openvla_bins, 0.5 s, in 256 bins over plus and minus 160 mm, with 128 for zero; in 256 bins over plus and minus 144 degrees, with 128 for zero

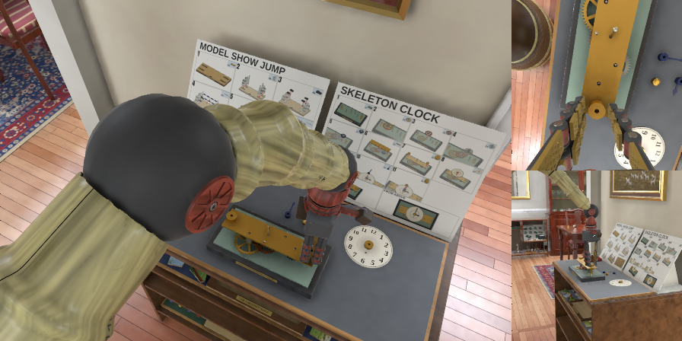R 126 173 874, -1 64 77, 24 -75 62, 33. Base. Camera 895, 1 -64 -77

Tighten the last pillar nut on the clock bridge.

128 128 128 128 102 97 38 128 128 128
